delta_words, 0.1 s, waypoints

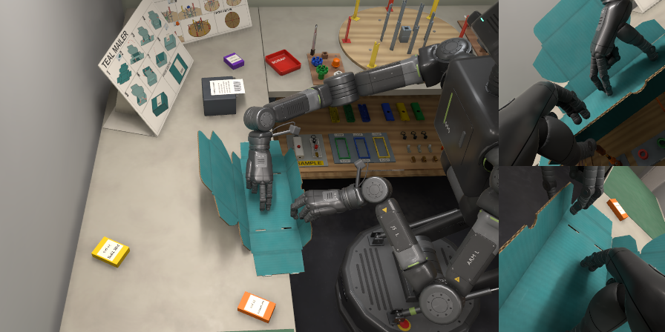R 68 1147 909, -1 100 -2, 5 -2 -100, 96, tips 15 -11 122, 24 104 125, 6 107 125, -10 40 66, -21 39 60. L 175 1113 800, -38 92 1, 92 38 -2, 28, tips 15 -25 124, 24 -68 125, 6 -68 125, -10 -40 66, -21 -39 59. Base. Camera 1922, 2 75 66, 100 -2 0

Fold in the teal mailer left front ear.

R right 1 down 11 away 2 tipaway 2 tipright 1 close 10t500505501i500500500m500498502r499500501l500500501 L right 1 down 2 near 46 tipaway 0 close 1t500500500i500501500m500501500r500500499l501500499 B501500500
